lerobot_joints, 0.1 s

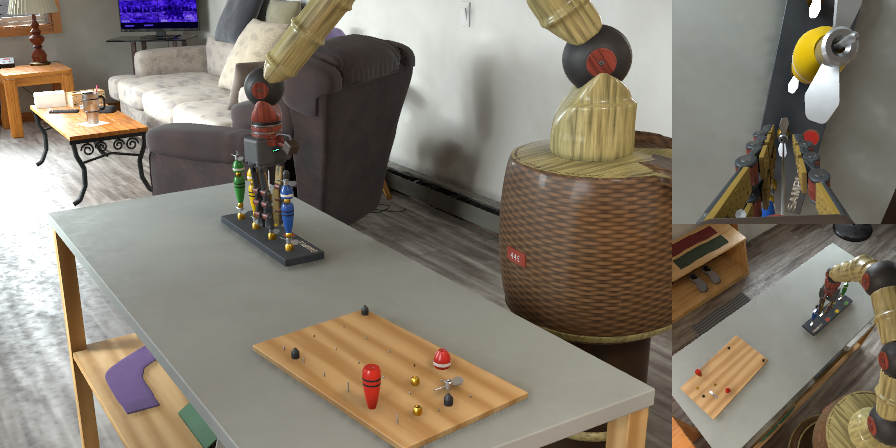R joints 31 36 30 74 0 41 38, 594 -339 69, 0 0 -100, -94 -35 0, 21. Torso joints 287. Base. Camera 1149 1339 628, -37 -88 -31, -92 39 -3
{"j1.pos": 31.2, "j2.pos": 35.7, "j3.pos": 29.8, "j4.pos": 73.6, "j5.pos": 0.3, "j6.pos": 40.8, "j7.pos": 38.0, "grip.pos": 16, "t1.pos": 287.5, "forward.pos": 0.0, "left.pos": 0.0, "turn_left.pos": 0.0}

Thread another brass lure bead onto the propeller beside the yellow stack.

{"j1.pos": 31.2, "j2.pos": 34.2, "j3.pos": 29.3, "j4.pos": 74.2, "j5.pos": 0.3, "j6.pos": 42.2, "j7.pos": 38.0, "grip.pos": 16, "t1.pos": 287.5, "forward.pos": 0.0, "left.pos": 0.0, "turn_left.pos": 0.0}
